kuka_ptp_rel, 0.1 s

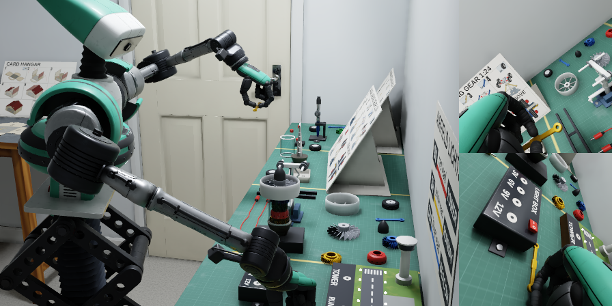R joints -57 103 35 77 146 -48 -92, 480 -478 1, 9 -6 -99, 53 85 0, 0, tips 17 39 106, 19 51 107, 6 44 68, -10 41 61, -21 40 55. L joints 110 70 -80 121 83 -76 37, 480 210 267, 0 -1 -100, -96 26 -1, 0, tips 17 -35 106, 19 -55 108, 7 -45 63, -10 -43 56, -22 -42 51. Torso joints 235. Base. Camera 355 -1382 617, 2 96 -29, 100 -3 -2

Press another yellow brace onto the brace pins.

R: PTP_REL {A1 -0.14, A2 -0.31, A3 0.10, A4 -0.79, A5 0.26, A6 -0.73, A7 -0.79}
L: GRIP(0.1)
